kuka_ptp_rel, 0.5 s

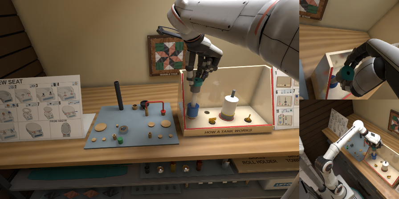R joints -15 -4 93 -61 90 41, 572 19 242, 0 -1 -100, 67 -75 1, 43, tips 20 34 176, 34 98 177, 9 100 178, -14 61 80, -31 59 72. Torso joints 357. Base. Camera -14 215 531, 84 1 -54, -2 -100 -5

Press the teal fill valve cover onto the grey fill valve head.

PTP_REL {A1 0.04, A2 -0.08, A3 1.54, A4 0.40, A5 -1.57, A6 1.43}
GRIP(28.6)
